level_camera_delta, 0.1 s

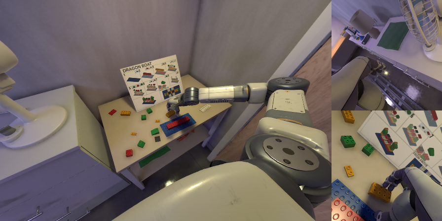R 48 542 474, 0 100 0, -61 0 79, 50, tips 15 14 124, 24 79 125, 7 79 126, -10 40 66, -22 39 60. L -344 80 41, -1 100 -6, 100 2 4, 96, tips 15 12 123, 21 -106 124, 4 -106 125, -13 -107 122, -28 -104 102. Base. Head -29 48. Camera 601, 0 74 67, 100 0 0

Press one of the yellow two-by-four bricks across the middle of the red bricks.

R492502514500495500500t500500500i500501500m500500500r500500500l500500500 B500500500 E500500
